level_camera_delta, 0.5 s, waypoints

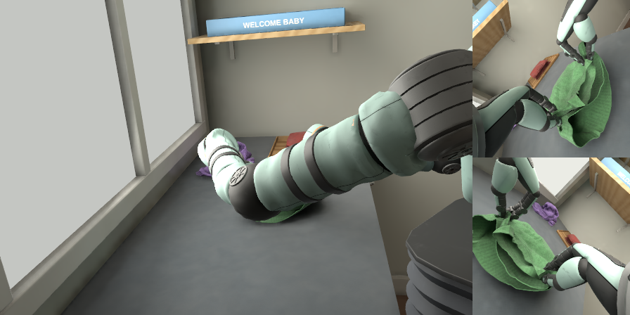R 136 441 989, 0 99 16, -15 -16 98, 1, tips 11 35 104, 19 45 106, 4 51 104. L -2 440 998, 5 99 15, -44 16 -88, 0, tips 14 -34 105, 18 -46 105, 3 -39 106. Base. Camera 1290, -3 32 95, 100 9 0

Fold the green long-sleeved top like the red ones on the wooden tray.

R505465515512500495499t505525487i497478489m499495497 L505465520513499499500t503472485i498517492m501511493 B500500500
